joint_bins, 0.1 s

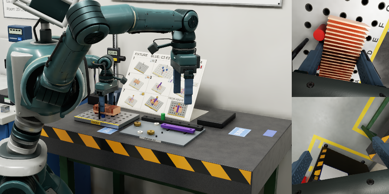R joints -20 135 31 102 -49 85 -150, 411 -304 322, 0 0 -100, 0 100 0, 110. L joints 115 110 -123 125 -102 88 -22, 264 450 64, -1 -1 -100, -65 -76 1, 58. Torso joints 363. Base. Camera 88 -1490 659, 17 95 -27, 98 -18 0

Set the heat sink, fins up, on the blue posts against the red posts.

128 128 128 128 128 128 128 255 127 127 127 128 127 127 129 157 128 128 128 128
